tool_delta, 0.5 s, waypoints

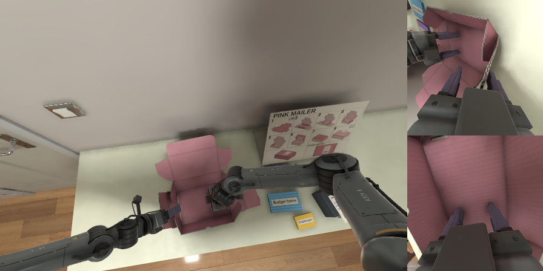R 35 910 56, -19 98 -4, -21 0 98, 60. L -131 828 14, 54 77 34, -79 61 -11, 60. Base. Head -12 68. Camera 927, 0 92 38, 100 0 0

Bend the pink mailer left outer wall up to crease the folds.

R500498507500501500500 L507445542484501504499 B500500500
